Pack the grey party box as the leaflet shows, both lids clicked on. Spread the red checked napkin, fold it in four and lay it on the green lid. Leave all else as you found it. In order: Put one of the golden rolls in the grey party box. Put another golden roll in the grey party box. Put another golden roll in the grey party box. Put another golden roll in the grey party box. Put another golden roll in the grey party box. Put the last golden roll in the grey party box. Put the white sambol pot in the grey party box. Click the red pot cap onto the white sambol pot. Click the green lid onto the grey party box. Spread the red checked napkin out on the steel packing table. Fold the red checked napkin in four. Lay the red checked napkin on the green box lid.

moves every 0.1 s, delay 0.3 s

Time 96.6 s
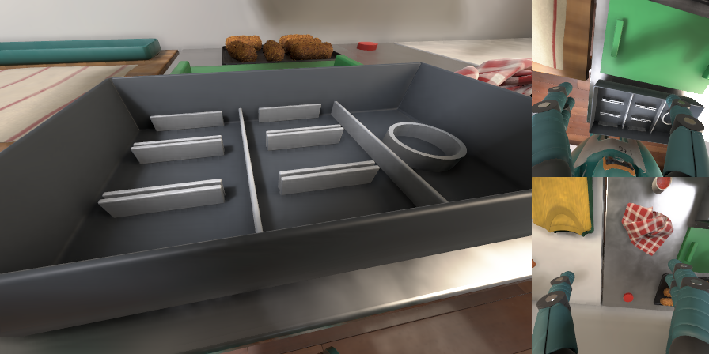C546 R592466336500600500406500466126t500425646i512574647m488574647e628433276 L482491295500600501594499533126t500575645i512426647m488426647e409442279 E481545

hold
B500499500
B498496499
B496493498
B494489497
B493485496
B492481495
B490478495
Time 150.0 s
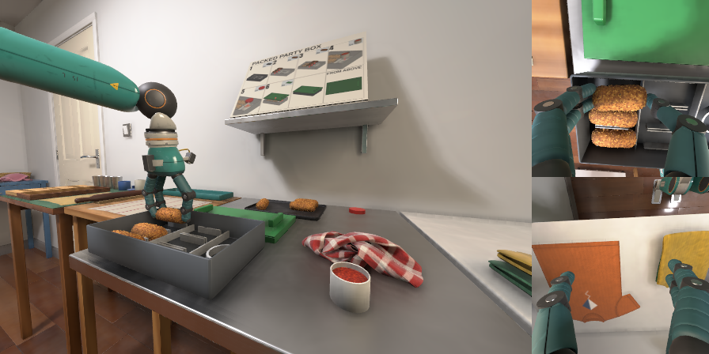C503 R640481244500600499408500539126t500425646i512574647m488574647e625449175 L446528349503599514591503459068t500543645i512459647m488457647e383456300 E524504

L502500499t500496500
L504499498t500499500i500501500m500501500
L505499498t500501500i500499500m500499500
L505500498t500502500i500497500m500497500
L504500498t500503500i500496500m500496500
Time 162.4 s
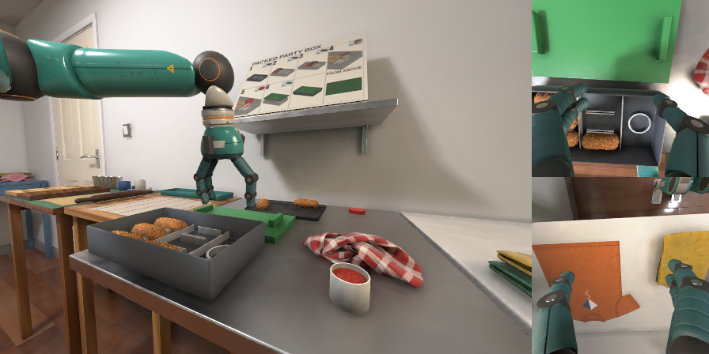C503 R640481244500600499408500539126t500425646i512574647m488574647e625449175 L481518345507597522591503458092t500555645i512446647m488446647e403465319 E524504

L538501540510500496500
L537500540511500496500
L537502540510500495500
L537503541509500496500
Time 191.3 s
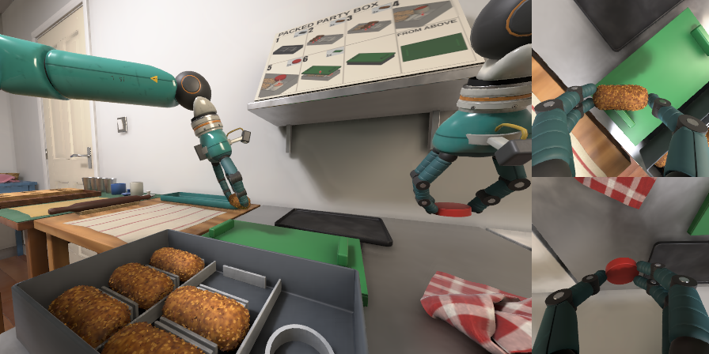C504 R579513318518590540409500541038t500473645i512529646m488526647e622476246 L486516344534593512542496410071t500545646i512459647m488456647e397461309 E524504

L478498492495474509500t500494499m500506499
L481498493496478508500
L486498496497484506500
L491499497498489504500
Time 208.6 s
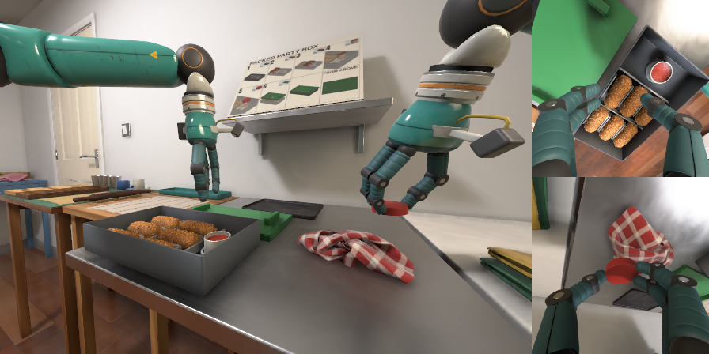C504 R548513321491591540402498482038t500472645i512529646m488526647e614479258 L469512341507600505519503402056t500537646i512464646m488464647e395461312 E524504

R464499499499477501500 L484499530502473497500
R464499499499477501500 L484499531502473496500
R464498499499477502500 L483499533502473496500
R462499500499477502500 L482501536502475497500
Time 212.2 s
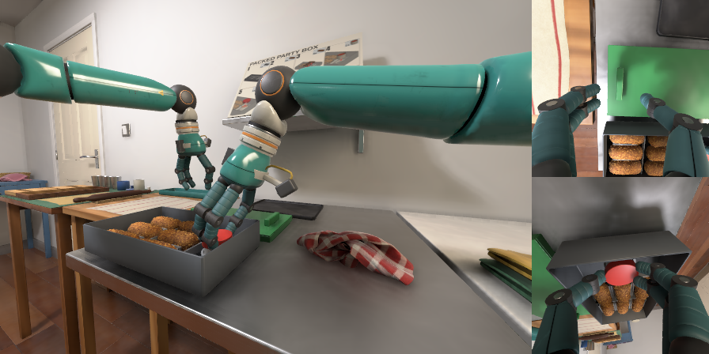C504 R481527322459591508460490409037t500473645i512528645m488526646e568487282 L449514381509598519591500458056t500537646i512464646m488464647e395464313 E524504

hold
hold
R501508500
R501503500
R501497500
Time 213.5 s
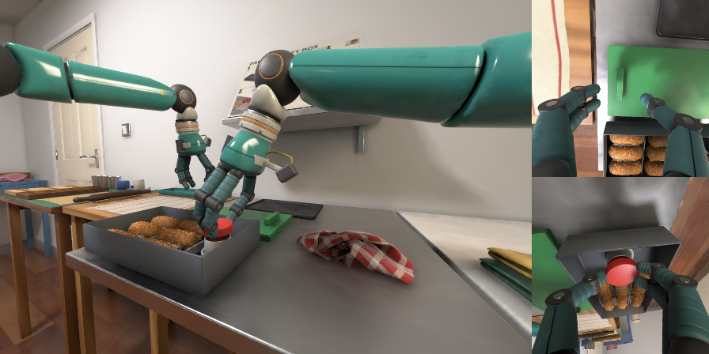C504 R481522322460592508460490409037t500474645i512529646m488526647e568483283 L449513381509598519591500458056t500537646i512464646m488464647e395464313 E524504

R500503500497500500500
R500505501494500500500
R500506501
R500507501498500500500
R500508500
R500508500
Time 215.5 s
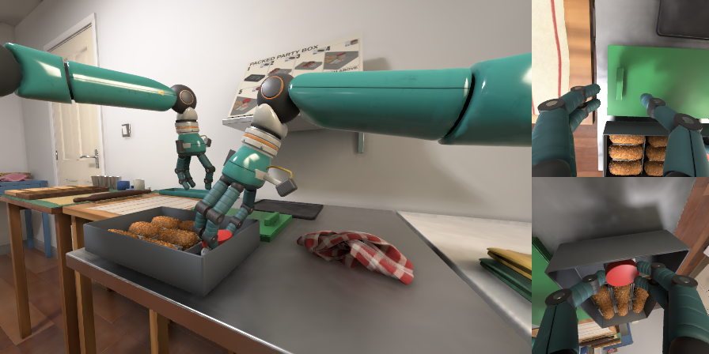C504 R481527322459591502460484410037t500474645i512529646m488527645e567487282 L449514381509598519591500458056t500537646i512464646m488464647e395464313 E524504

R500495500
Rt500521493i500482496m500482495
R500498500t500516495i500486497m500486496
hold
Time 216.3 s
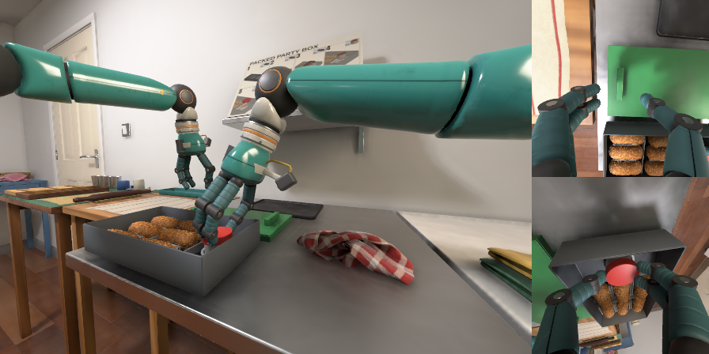C504 R481525322460592502460485410037t500474645i512529646m488526646e566486283 L449513381509598519591500458056t500537646i512464646m488464647e395464313 E524504

R500494500
hold
hold
hold
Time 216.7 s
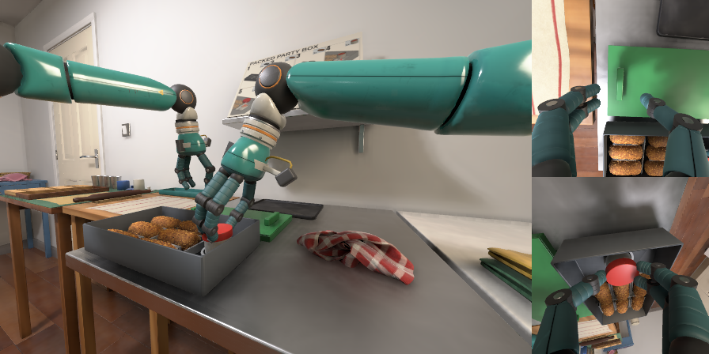C504 R481524322460592502460485410037t500474645i512529646m488526646e566485283 L449514381509598519591500458056t500537646i512464646m488464647e395464313 E524504

R500502500
R500504500
R500506500
R500506500
R500506500
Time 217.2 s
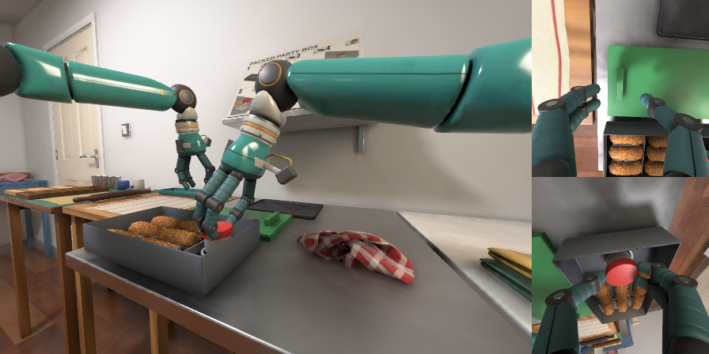C504 R481523322460592502460485410037t500474645i512529646m488526646e566485283 L449514381509598519591500458056t500537646i512464646m488464647e395464313 E524504

R500505500
hold
hold
R500500500
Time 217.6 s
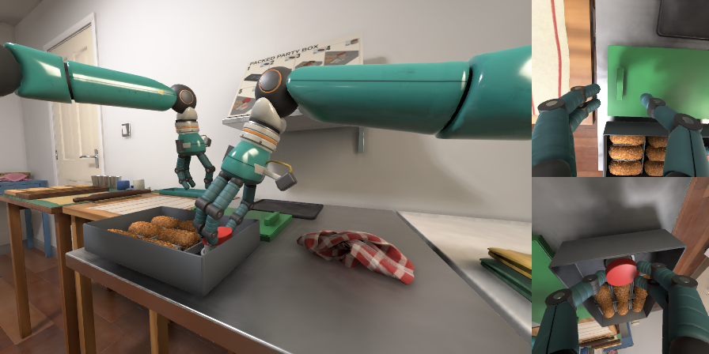C504 R481526322460592502460485410037t500474645i512529646m488526646e566486283 L449514381509598519591500458056t500537646i512464646m488464647e395464313 E524504

hold
R500501500t500512497i500489498m500489497
Rt500504499i500496499m500496499
Rt500499500i500501500m500501500
R500501500t500498500i500502500m500503500
Rt500497500i500503500m500504500
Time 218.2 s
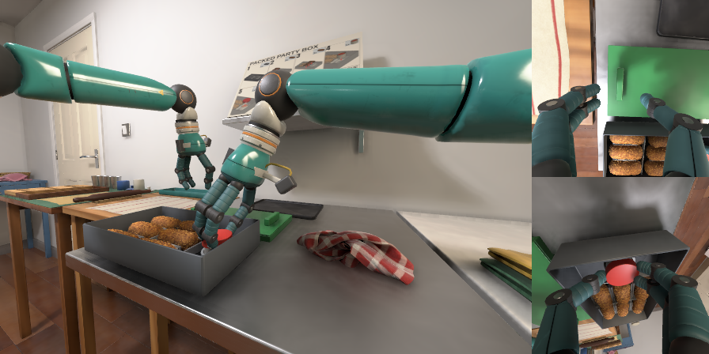C504 R481527322460592502460485410038t500473645i512530646m488526646e566486282 L449514381509598519591500458056t500537646i512464646m488464647e395464313 E524504

Rt500496500i500504500m500505500
Rt500494500i500505500m500508500
Ri500505500m500508500
R500499500i500501500m500505500
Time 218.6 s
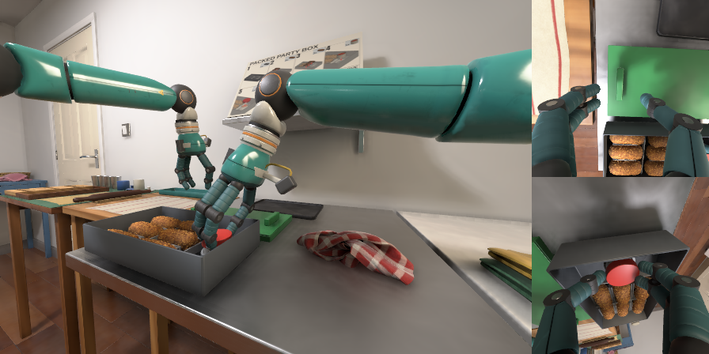C504 R481527322460592502460484410043t500471645i512533646m488528646e566486282 L449514381509598519591500458056t500537646i512464646m488464647e395464313 E524504

R501491500i500499500m500501500
R502482500500501500500
R503473501500504500500
R504470502499508499500e503478502
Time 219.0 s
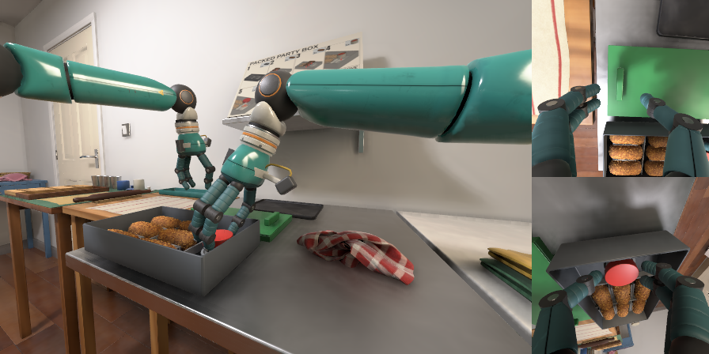C504 R481526322460592502460484410054t500466645i512537646m488536646e566487282 L449514381509598519591500458056t500537646i512464646m488464647e395464313 E524504

R505477503499511498500
R505488505499512498500
R505497506499514498500
R505499507499515498500
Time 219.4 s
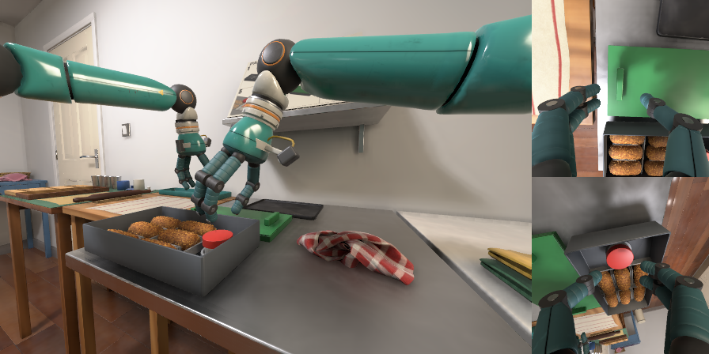C504 R482515323461592505453485413053t500465645i512535646m488535646e567480283 L449514381509598519591500458056t500537646i512464646m488464647e395464313 E524504

R505501508499519497500
R506501510498522496500
R507501511498524496500
R507501512499525497500
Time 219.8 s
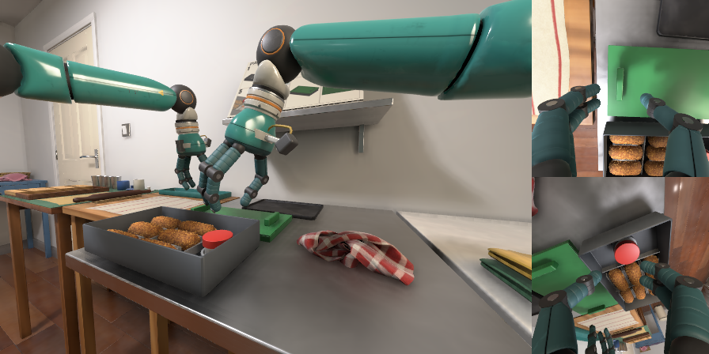C504 R485514326466593511435485426053t500465645i512535646m488535646e568477283 L449514381509598519591500458056t500537646i512464646m488464647e395464313 E524504

R507502511499525497500
R507502511498525496500
R507501512498525496500
R507501512498525496500
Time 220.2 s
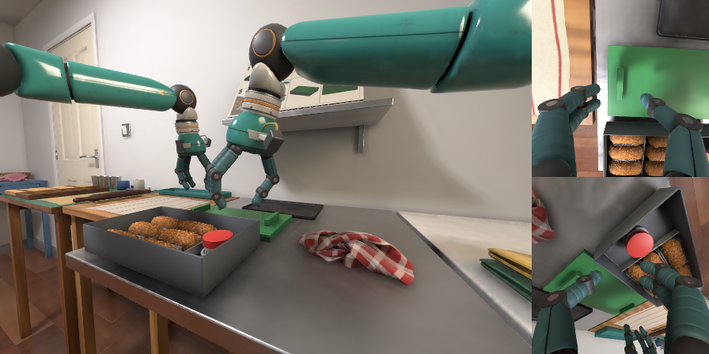C504 R488514331476595519412487454053t500465645i512535646m488535646e566474284 L449514381509598519591500458056t500537646i512464646m488464647e395464313 E524504

R508501512498525496500
R507501511498525496500
R507502512499524496500e483491501
R507502513499524496500
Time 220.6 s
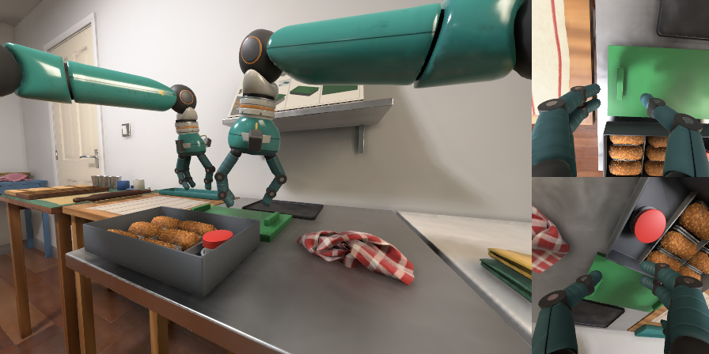C504 R491515336490597522401492490053t500465645i512535646m488535646e561472285 L449514381509598519591500458056t500537646i512464646m488464647e395464313 E524504

R509505518499523497500
R511508522499521497500
R511510521499513498500
R508509517500506499500
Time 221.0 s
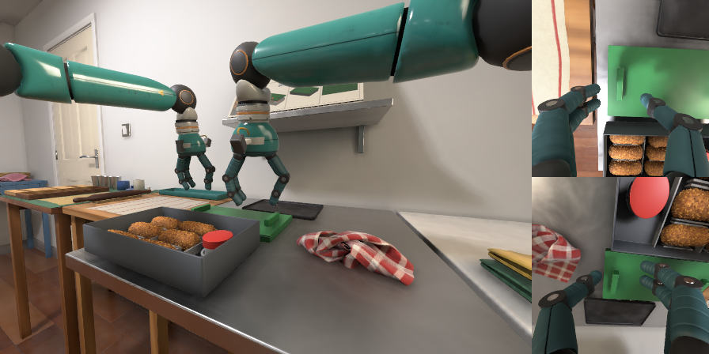C504 R495516341503598521404497526053t500465645i512535646m488535646e553469285 L449514381509598519591500458056t500537646i512464646m488464647e395464313 E524504

R505506510
hold
hold
hold
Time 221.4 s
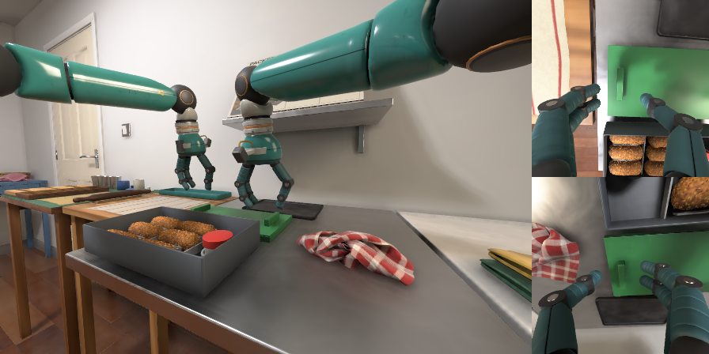C504 R499520350509598519410500543053t500465645i512535646m488535646e545469284 L449514381509598519591500458056t500537646i512464646m488464647e395464313 E524504

R501502505t500508500i500492500m500492500 L500506501t500491500i500508500m500509500
R503505510500499500500t500511500i500488500m500488500 L500513501t500488500i500512500m500512500
R505509515t500507500i500492500m500493500 L501522501t500488500i500512500m500512500
R507512518500499500500t500506499i500495499m500495499 L501527501t500496499i500503499m500503499
R505515516500499500500t500502500i500498500m500498500 L501526502t500497500i500502500m500503500
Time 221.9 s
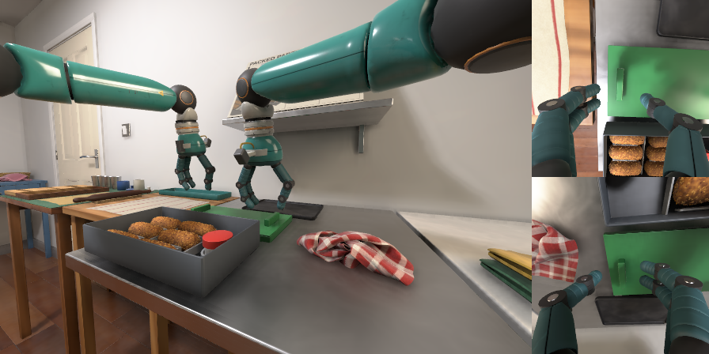C504 R499520351509598519410500543051t500466645i512534646m488534646e544469284 L449515381509598519591500458054t500536646i512465647m488465647e395464313 E524504

R504515511500499500500t500505499i500496499m500495499 L501521502t500497500i500501500m500502500
R503514507t500513496i500489497m500489497 L501517501t500494498i500505499m500505499
R502512505t500501500i500499500m500499500 L500514501t500499500i500501500m500501500
R501507503t500507498i500494499m500494499 L500508501t500501500i500501500
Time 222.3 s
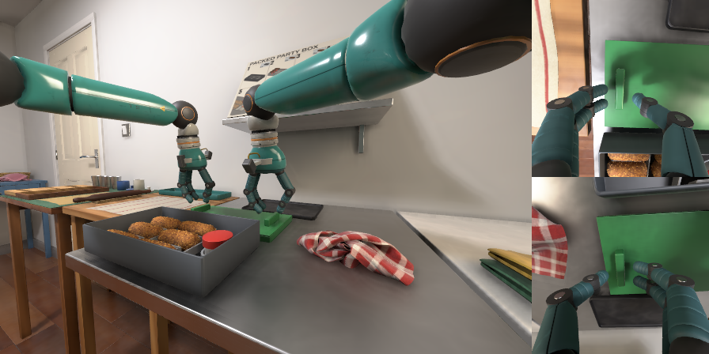C504 R502525358509598519409500541033t500475644i512525646m488525646e536471283 L449525382509598519591500458034t500526645i512474646m488475646e395467314 E524504

R500502501t500493503i500504502m500504502
Lm500499501
hold
Rt500502501i500497501m500497501 Lt500497500i500503500m500503500
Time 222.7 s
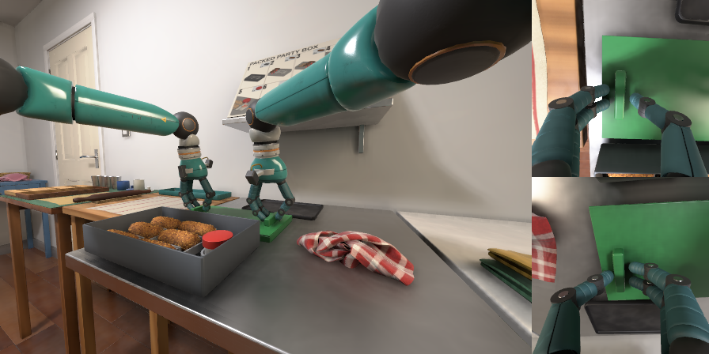C504 R503530360508598519409500541022t500481643i512520645m488520645e530473282 L449531382509598519591500458028t500523645i512477646m488478646e396470314 E524504

Lt500496500i500504500m500504500
Rt500505500m500495500 Lt500496500m500505500
Rt500505500i500494500m500494500 L500501500t500496500i500504500
Rt500505500i500494500m500495500 Lt500496500i500504500m500505500
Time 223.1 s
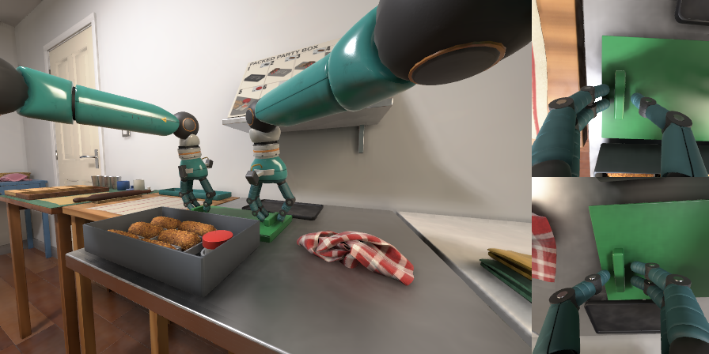C504 R503530360509598519409500541028t500477645i512522646m488522646e531473282 L449530382509598519591500458029t500523645i512477646m488478646e396470314 E524504

Rt500505500i500494500m500495500 Lt500496500i500504500m500505500
Rt500501500i500494500m500495500 Lt500496500i500504500m500505500
Rt500499500i500494500m500494500 Lt500496500i500504500m500505500
Ri500494500m500499500 Lt500496500i500504500m500505500
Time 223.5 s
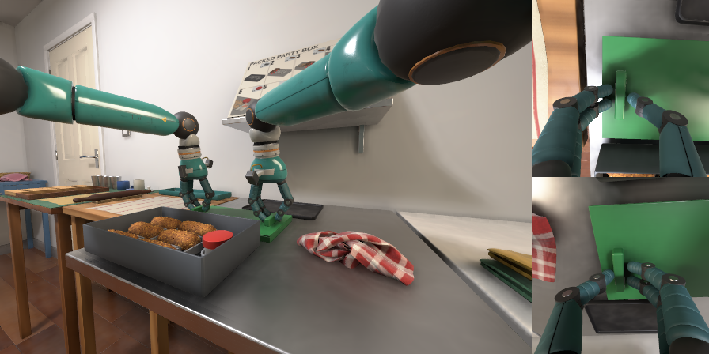C504 R503530360508598519409500541016t500483646i512517647m488515647e531473282 L449530382509598519591500458020t500518645i512482646m488481647e396470314 E524504

Rt500502499i500498499m500498499 Lt500501500i500504500m500505500
Rt500513495i500493497m500493497 Li500501500m500505500
Rt500522490i500487493m500485493 Li500499500m500503500
Rt500527486i500482491m500481491 Lt500489496i500506497m500506497
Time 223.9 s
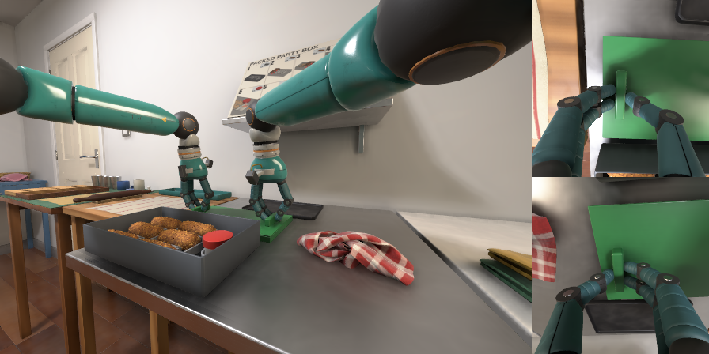C504 R503530360508598519409500541012t500482646i512512647m488512647e531473282 L449530382509598519591500458012t500515646i512486646m488485647e396470314 E524504

Lt500479491i500514494m500513494
Rt500525487 Lt500473487i500519492m500518491
Lt500476487m500519491
hold
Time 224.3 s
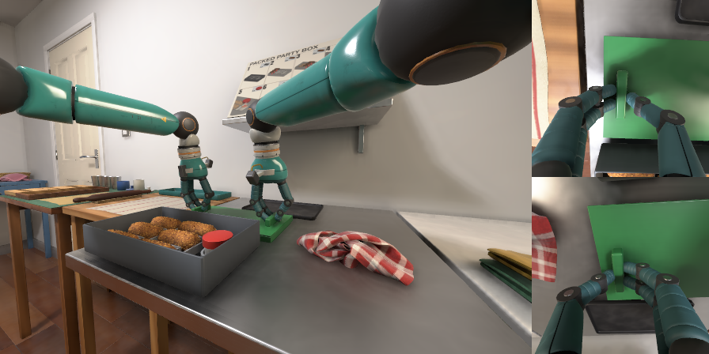C504 R503530360509598519409500541008t500485645i512510646m488510646e531473282 L449530382509598519591500458011t500516645i512487646m488488647e396470314 E524504

Lt500477488i500519492
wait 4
R500498500 L500499500
R500491500 L500492500
R500482500 L500482500
R500470500 L500469500
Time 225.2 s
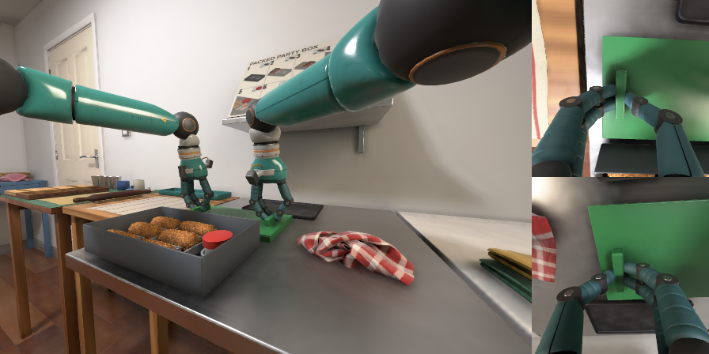C504 R503530360508598519409500541008t500485645i512510646m488510646e531473282 L449531382509598519591500458008t500513645i512488646m488488646e396470314 E524504

R500462499 L500461499
R497466494 L497465494
R493476487 L494475487
R488487479e529495506 L489486479
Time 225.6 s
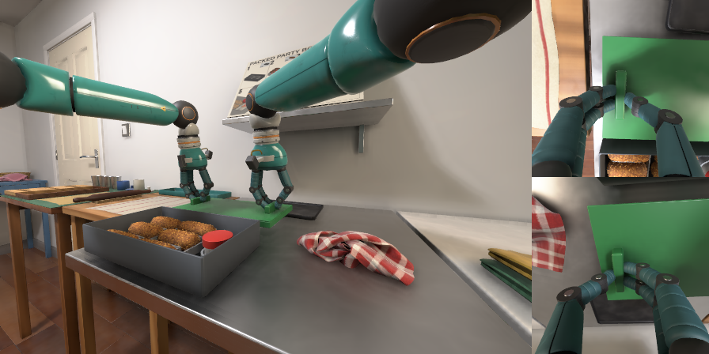C504 R503520360508598519409500541008t500485645i512510646m488510646e530469281 L449521382509598519591500458008t500513645i512488646m488488646e396467314 E524504

R485495472 L485495472
R482500466 L482500466
R480501463 L480500463
R482500466 L482499466
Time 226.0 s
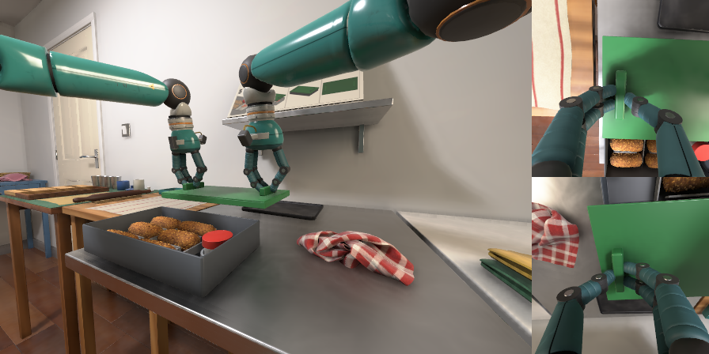C504 R499511353509598520409500541008t500485645i512510646m488510646e538464283 L445512376509598519591500458008t500513645i512487646m488488646e392462310 E524504

R486500474499499500500 L486499474
R491501485 L492500484
R496501494
L499500499
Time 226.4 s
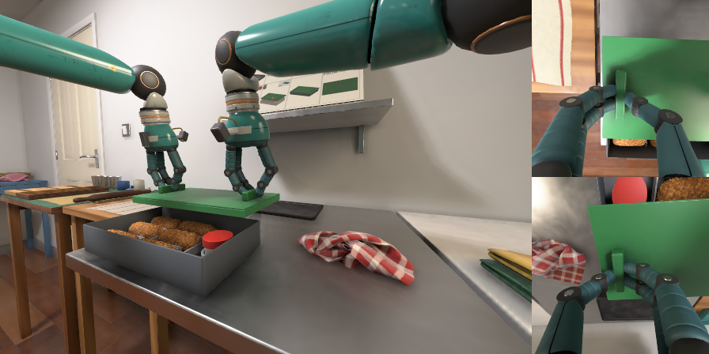C504 R492511339509598520409500540008t500485645i512510646m488510646e546466284 L438512361509598519591500458008t500513645i512487646m488488646e382453297 E524504

R500500500500500500500 L500500500
hold
hold
R496500494 L497500493
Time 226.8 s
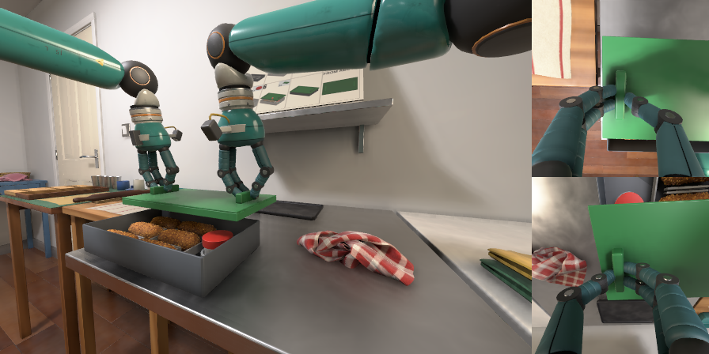C504 R490511336508598519408500540008t500485645i512510646m488510646e547466284 L436512358509598519591500458008t500513645i512487646m488488646e380450292 E524504

R492500486 L492500485
R487500475e502499500 L487499475e491485475
R485501469e501499500 L485500469499499500500e491482469
R486504472 L486503471e493483471
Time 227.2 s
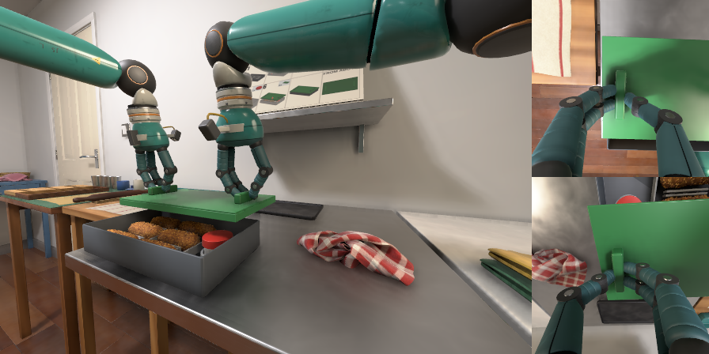C504 R489512334508598519408500540008t500485645i512510646m488510646e547466284 L435512356509598519591500458008t500513645i512487646m488488646e380449291 E524504

R489507479499499500500 L489508478
R494511489 L494511489
R498514496 L498513496
R500512500 L500511500
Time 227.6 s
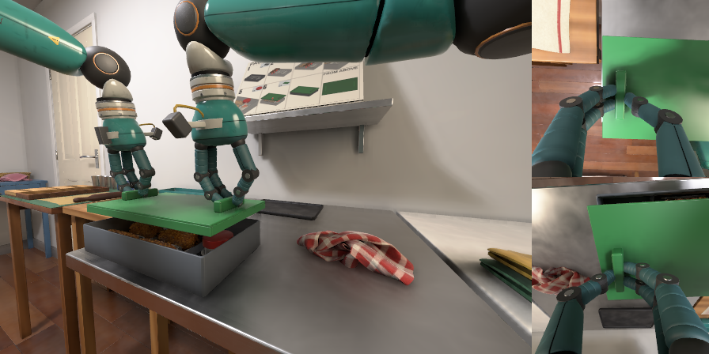C504 R483513323508598519408500540008t500485645i512510646m488510646e547466285 L430513345509598519591500459008t500513645i512488646m488488646e377442280 E524504

R500509500 L500509500
R500508500 L500508500
R500510500 L501507500
L501504500t500478489i500520491
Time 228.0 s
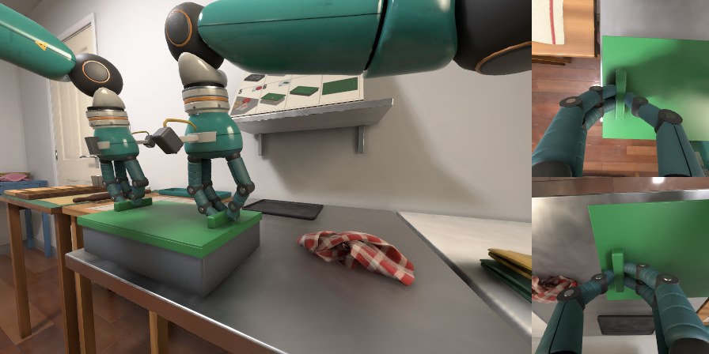C504 R482517321508598519408500539008t500485645i512510646m488510646e547470285 L429518342509598518591500459008t500513645i512488646m488488646e376441277 E524504

hold
hold
R501505501
R501502500
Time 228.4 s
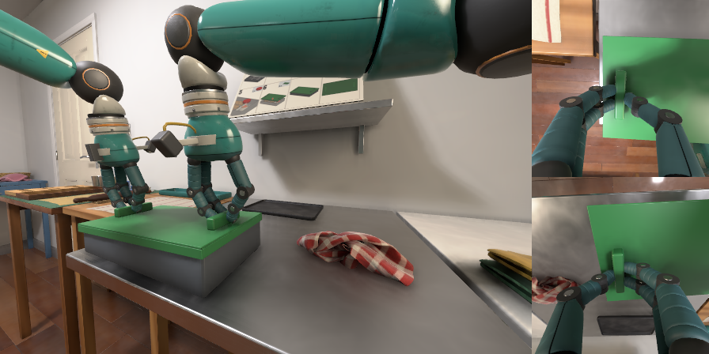C504 R482518321508598519408500539008t500486645i512511646m488511646e547470285 L428521343509598518591500459008t500512645i512487646m488488646e376441278 E524504

R502502500 L502500500
R503502500 L503500499
R504502499 L504501499
R504502499 L504501499
R503501500i500481491 L503502499
R502501500
L501503499
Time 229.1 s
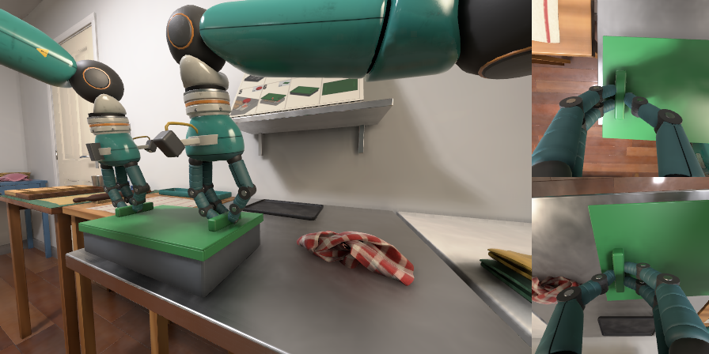C504 R483518320508598519408500539008t500486645i512511646m488511646e548471285 L429521342509598518591500459008t500512645i512487646m488488646e377441278 E524504

R499501501 L500503500
R499503501 L499502500
R499504501 L499500500
hold
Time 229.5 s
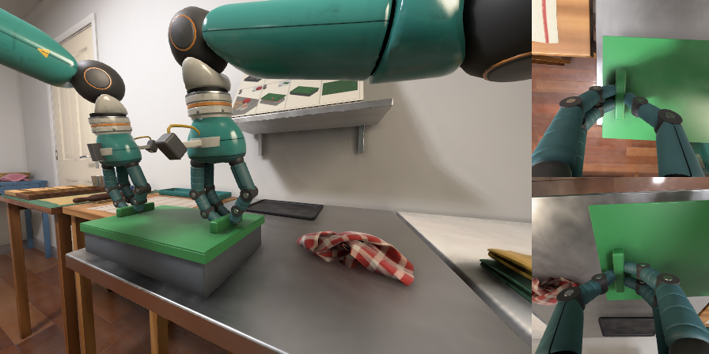C504 R484519320508598519408500539008t500486645i512511646m488511646e549471285 L430521342509598519591500459008t500512645i512487646m488488646e377441279 E524504

R499501500
hold
hold
R500503500 L500503500
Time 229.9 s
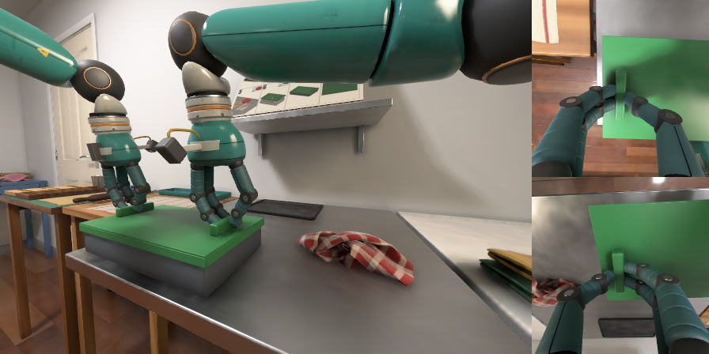C504 R483520320508598519408500539008t500486645i512511646m488510646e548472285 L430521342509598518591500459008t500513645i512488646m488488646e376441279 E524504

R500505500 L500505500
R500507500 L500507500
R499509501 L500509500
R499509501
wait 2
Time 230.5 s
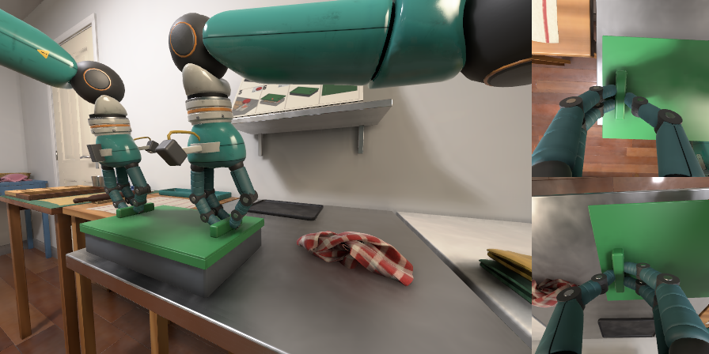C504 R483521320508598519408500539008t500486645i512511646m488510646e549472285 L430521342509598519591500459008t500513645i512488646m488488646e376441279 E524504

R499504501 L500504500
R499500501 L500500500
R499497501 L500496500
R499494500 L500493500
R499493500 L500493500
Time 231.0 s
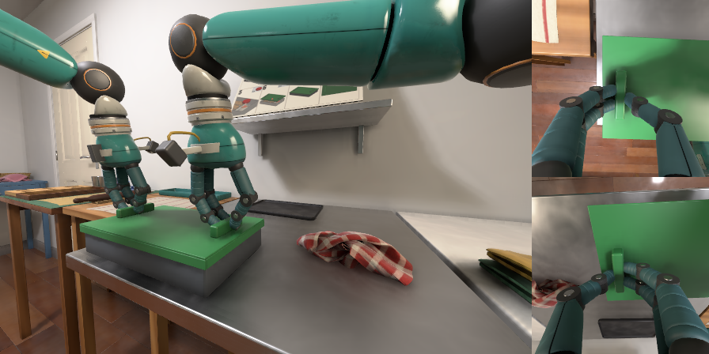C504 R483521320508598519408500539008t500485645i512510646m488510646e548472285 L430521342508598519591500459008t500513645i512488646m488488646e376441279 E524504

Li500520490
L501497500
hold
hold
